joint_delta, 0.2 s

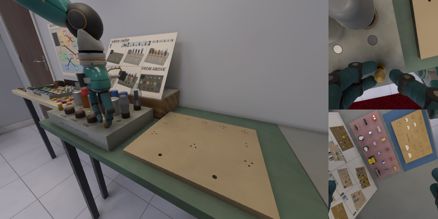R joints -26 111 70 116 -58 105 132, 297 -365 333, 0 1 -100, 0 100 1, 126, tips 0 -75 146, 12 74 147, -12 74 147. L joints 79 120 -95 137 -92 58 -53, 251 425 71, 1 0 -100, 5 -100 0, 16, tips 0 17 146, 12 -17 146, -12 -16 146. Torso joints 466. Base. Head 49 23. Camera 169 70 236, 61 69 -39, 75 -66 0

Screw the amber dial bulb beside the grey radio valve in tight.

L486496515499500501789501t500500500i500500500m500500500
